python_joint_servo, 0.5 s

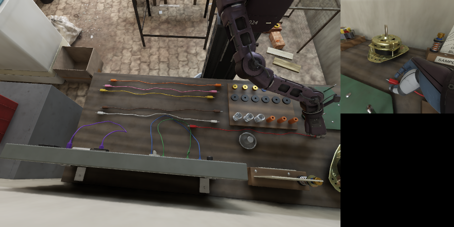R joints 64 -16 -91 58 25 -45 108, 516 308 37, 0 61 -79, 100 1 0, 11, tips 13 23 105, 13 56 105, 5 37 63, -8 34 55, -18 33 50. Torso joints 685. Base. Camera 752 -312 739, -36 -6 -93, -9 100 -3
arm.servo_j([1.122, -0.271, -1.594, 1.018, 0.443, -0.792, 1.883])
arm.gripper.move(0.011)
arm.move_thumb(0.013, 0.023, 0.105)
arm.move_index(0.013, 0.056, 0.105)
arm.move_middle(0.005, 0.037, 0.063)
arm.move_ring(-0.008, 0.034, 0.055)
arm.move_little(-0.018, 0.033, 0.050)
torso.move(0.685)
base.move(0.000, 0.000, 0.000)

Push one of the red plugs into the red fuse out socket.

arm.servo_j([1.126, -0.282, -1.588, 0.963, 0.468, -0.744, 1.845])
arm.move_index(0.013, 0.055, 0.106)
arm.move_ring(-0.008, 0.033, 0.055)
arm.move_little(-0.018, 0.033, 0.049)
